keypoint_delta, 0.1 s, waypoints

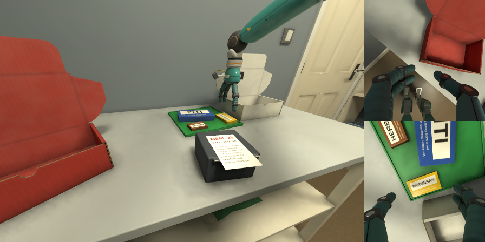R 208 158 535, 0 100 1, -6 -1 100, 116, tips 0 -68 146, 12 66 147, -12 66 147. L -338 105 35, -15 90 41, 57 -26 78, 36, tips 0 27 145, 12 -26 146, -12 -26 146. Base. Head -46 25. Camera 1069, 0 42 91, 100 0 0

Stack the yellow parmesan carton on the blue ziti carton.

R500512501522500499478500501t500500500i500500500m500500500 L500500500503498505498501497t500500500i500500500m500500501 B500499501 E501500
